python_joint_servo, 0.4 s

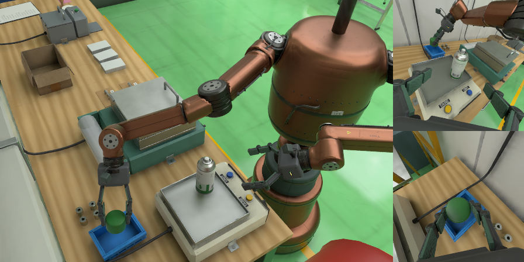R joints 87 36 127 47 111 72 83, 772 -630 132, 52 14 -84, 37 -92 8, 64. L joints 90 34 -78 102 101 -25 -11, 554 -247 245, 0 -86 -50, -100 0 0, 138. Torso joints 418. Camera 1307 -265 1139, -69 -14 -70, -23 97 3
right.servo_j([1.512, 0.621, 2.214, 0.825, 1.941, 1.263, 1.445])
right.gripper.move(0.064)
left.servo_j([1.576, 0.597, -1.366, 1.773, 1.766, -0.432, -0.199])
left.gripper.move(0.138)
torso.move(0.418)

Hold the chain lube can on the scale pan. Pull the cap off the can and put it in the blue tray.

right.servo_j([1.458, 0.629, 2.210, 0.769, 1.991, 1.241, 1.455])
right.gripper.move(0.053)
left.servo_j([1.575, 0.596, -1.361, 1.771, 1.773, -0.437, -0.205])
